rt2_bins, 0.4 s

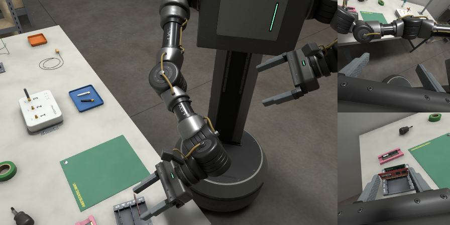R 758 -212 73, 45 -73 -51, -85 -53 0, 67. L 454 50 263, 0 -82 -57, -96 -16 22, 110. Camera 1099 -68 708, -72 -16 -67, -22 98 0

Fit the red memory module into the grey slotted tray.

0 129 128 124 125 128 128 105 128 128 128 128 128 128 0
